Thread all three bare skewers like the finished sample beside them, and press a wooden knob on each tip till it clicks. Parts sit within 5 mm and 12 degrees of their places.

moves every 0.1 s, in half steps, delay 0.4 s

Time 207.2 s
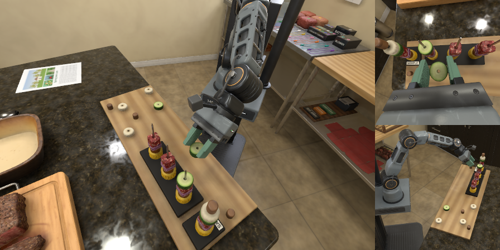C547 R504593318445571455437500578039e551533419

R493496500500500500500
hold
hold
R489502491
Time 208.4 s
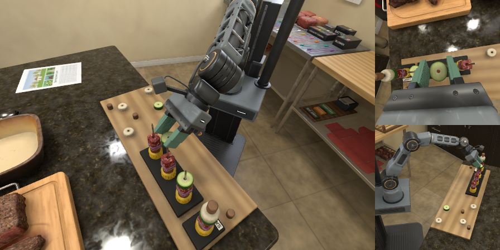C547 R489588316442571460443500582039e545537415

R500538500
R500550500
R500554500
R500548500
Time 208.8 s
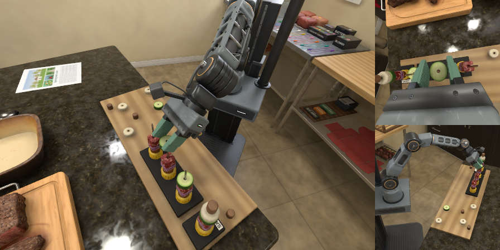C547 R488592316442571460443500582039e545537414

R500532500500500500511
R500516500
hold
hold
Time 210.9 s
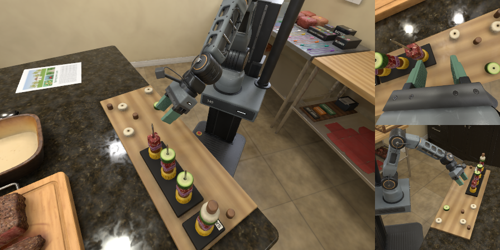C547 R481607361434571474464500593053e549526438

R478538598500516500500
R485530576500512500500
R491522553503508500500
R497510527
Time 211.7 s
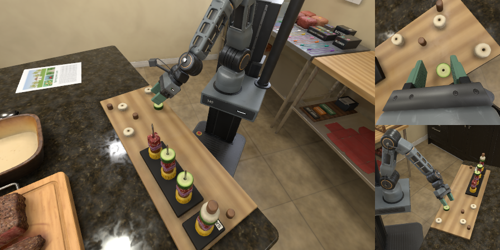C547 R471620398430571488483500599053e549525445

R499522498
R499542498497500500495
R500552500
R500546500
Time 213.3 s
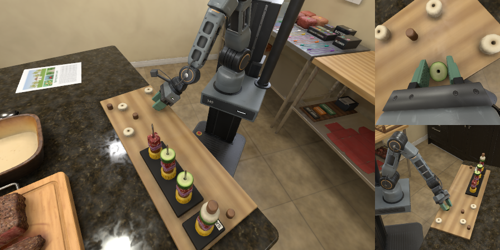C547 R471631398430570488484500599039e542528439

R504450478502496499500
R508444463502492499500
R513442449500488500500
R515442438500484500500
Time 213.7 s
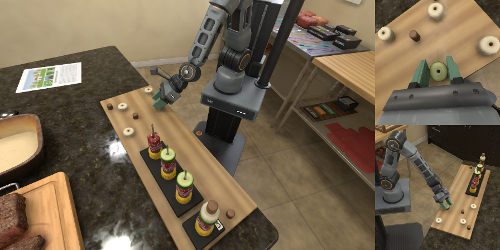C547 R471628397430571487483501599039e544527440

R519442429500482500500
R522442419500480500500
R523444411500478500500
R524446405500478500500
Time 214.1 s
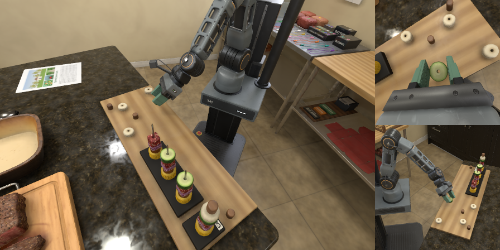C547 R474615387432571482475500597039e550525445

R523446404500478500500
R523446404500478500500
R520448403500480500500
R516452408500482500500
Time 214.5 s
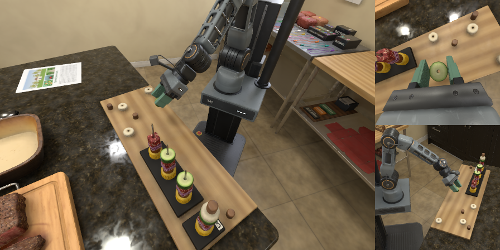C547 R478603369435571472461500592039e552525444

R513456413500484500500
R504468432500488500500
R497480453
R494490477
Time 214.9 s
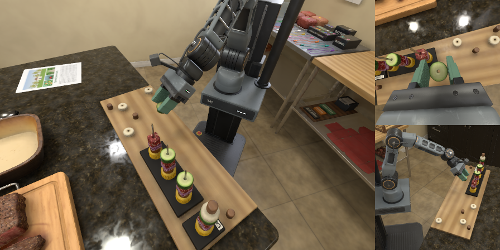C547 R483592348440571463448500585039e550526437

hold
hold
hold
R487500492
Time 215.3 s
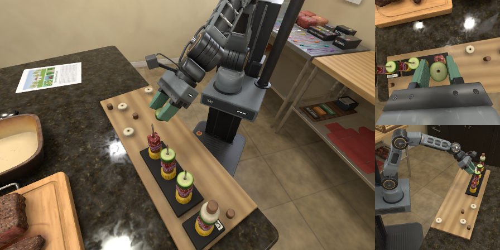C547 R483587338442571460444500583039e548528431

R474502484
R469504480
R473504482
R483504490
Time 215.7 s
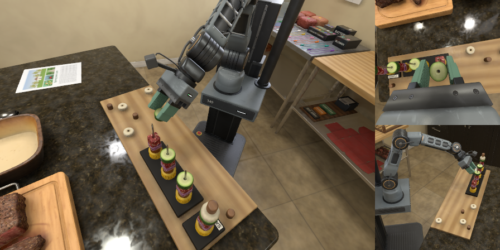C547 R482587337442571460444500583039e547529431

R489508495
R496512498
R499518498
R502528499
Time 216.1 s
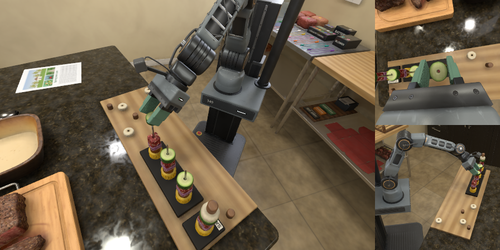C547 R477588334442571460444500583039e544531426

R500538500
R500552500
R499556498
R500548500
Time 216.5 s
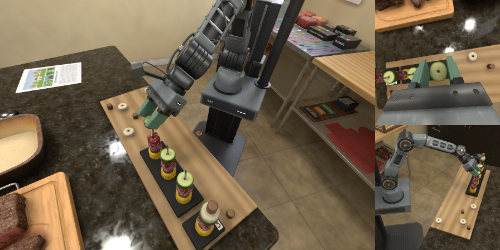C547 R476592333442571460444500583039e543532425

R500532500500498500511
R500516500
hold
hold
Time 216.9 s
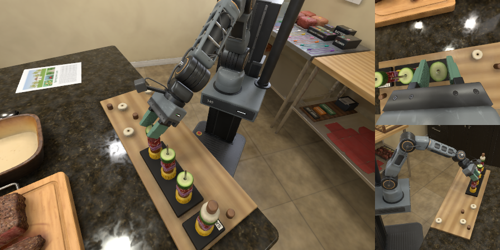C547 R476602333442571460444500583039e542533422

hold
hold
hold
hold
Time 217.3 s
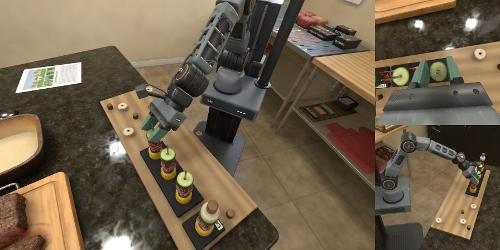C547 R476605333442571460443500582047e541534422

R512490511
R525482522
R532476539
R528478551500502500500
R511488561500504500500
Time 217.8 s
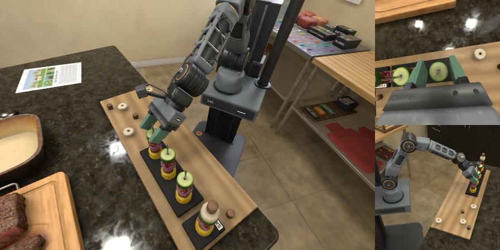C547 R477604334442571460443500582050e542533423

R490502566500504500500
R462518565500508500500
R442528560500512500500
R425534547500512500500
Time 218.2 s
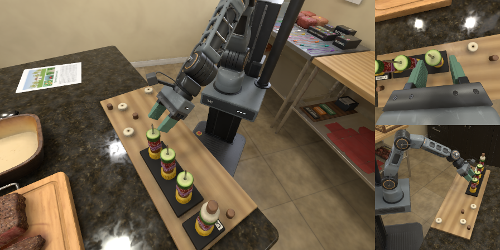C547 R482600342442571460444500583050e546529429

R412536532500512500500
R405538517500514500500
R407540506500514500500
R420548500500510500500
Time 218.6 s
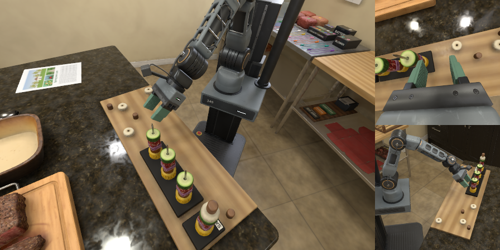C547 R471605356439570464450500586050e545528435

R438552499500506500500
R464544498
R484530499
R497516500
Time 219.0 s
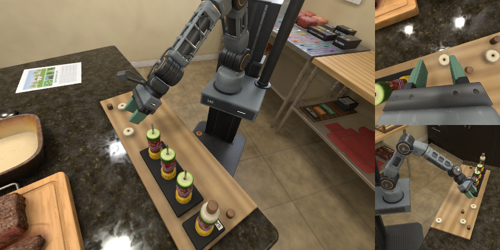C547 R453614358436571469457501590050e533534427

hold
hold
hold
R499520498
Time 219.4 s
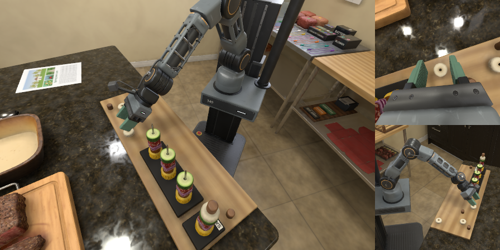C547 R448621358436571470458501591050e528538424

R497542500501500502495
R497552500
R500544500
R500526500
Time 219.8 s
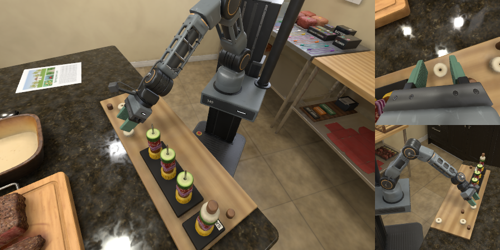C547 R448621358436571470458501591050e528538424

R500510500
R500502500500500500495
hold
R500500500500500500495
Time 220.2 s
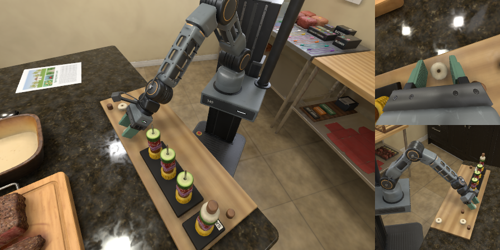C547 R448631358436571471458500591045e525541420

hold
hold
hold
hold
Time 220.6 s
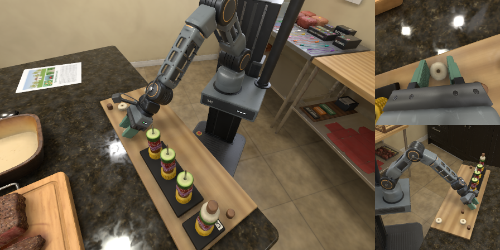C547 R448631358436571471458500591038e525542420

R500486500500500500497
R502472499
R507452500
R517436496
R535422490499498498497
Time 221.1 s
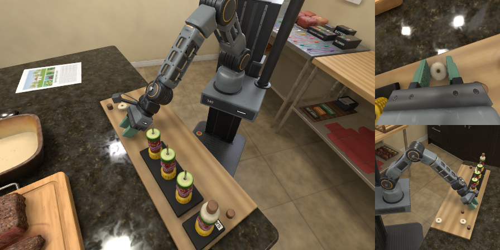C547 R448631358436571471458500591037e525542420

R553416485499494498500
R574424480500492500500
R591436476502492499500
R602450468502490499500
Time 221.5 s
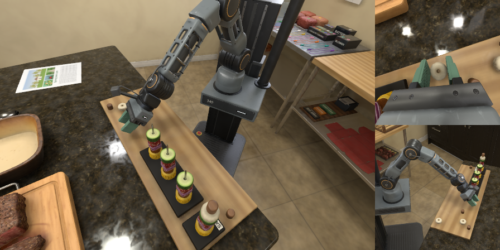C547 R450620357435570470458500591036e531536425

R603460462500490500500
R601464452500490500500
R598466441500490500500
R591468432500490500500
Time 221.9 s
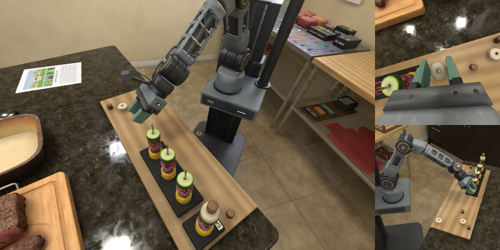C547 R466605353438571467453500588036e543529431

R586470423499490498500
R577472415
R569474410
R562476403500498500500
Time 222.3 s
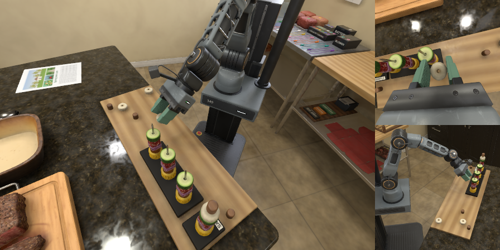C547 R487597343440571462447500585036e550528432

R554476402
R533480407
R512482416
R493488437
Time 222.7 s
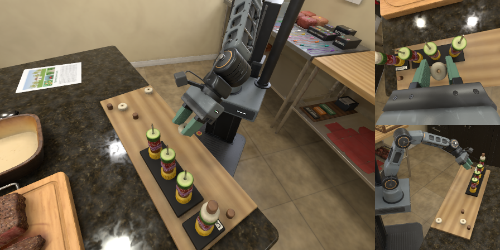C547 R501592328441571461444500583036e551530425

R483494458
R485498481
hold
hold
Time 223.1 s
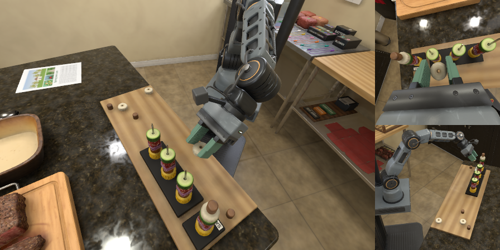C547 R509587306442571460444500583036e551540408

R500498500
hold
hold
R488500494
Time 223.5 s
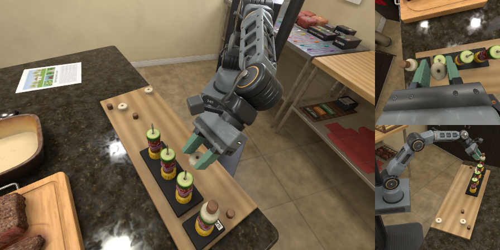C547 R506587303442571460444500583036e550543406

R475500486
R469504480
R474506484
R483506490
R491506494
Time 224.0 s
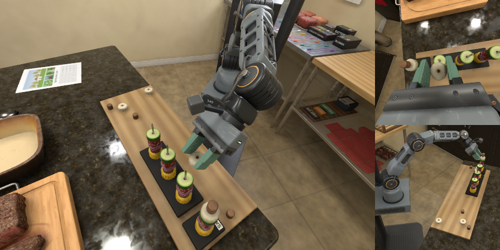C547 R505587302442571460443500582036e549544404

R498512497
R500520500
R500534500
R500544500
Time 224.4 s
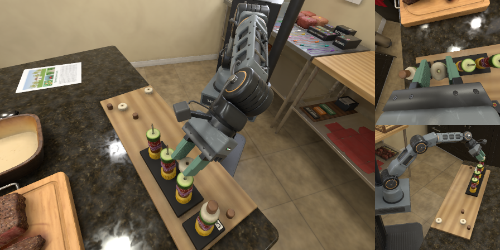C547 R500588298442571460443500582036e547547401

R500546500
R500538500500500500512
R500522500
R500508500
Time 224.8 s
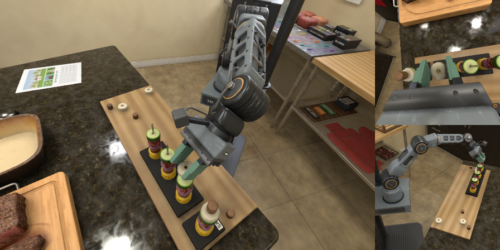C547 R500593298442571460443500582036e547548401

hold
hold
hold
hold
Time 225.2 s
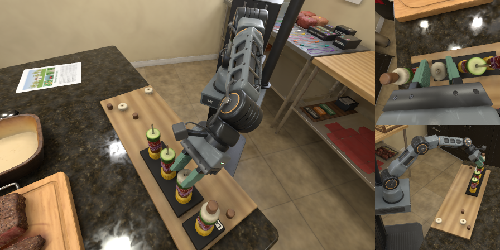C547 R500600298442571460443500582038e547549400

hold
R512488511
R524476524500500500503
R532464546
R530464564
R513470581
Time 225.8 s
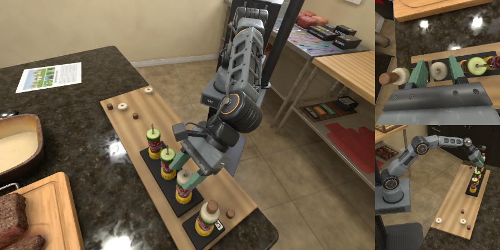C547 R500600298442571460443500582048e547548401

R494480592
R471494595502502499500
R455504597500504500500
R443514593500508500500
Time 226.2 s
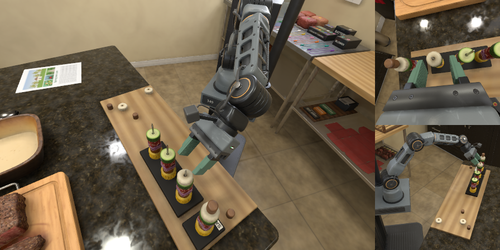C547 R506593309442570460443500582051e551537413

R436520591500510500500
R431524587502514499500
R430526585503516500500
R428530582501516502500
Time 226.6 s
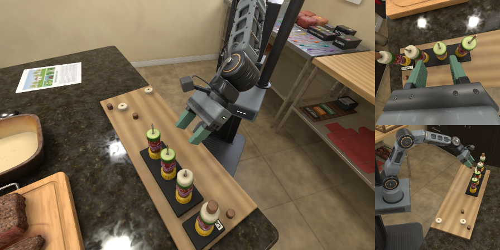C547 R501592326441570460444501583051e551531424

R424530580500516500500
R423532578500516500500
R423532575500516500500
R422534574501516502500
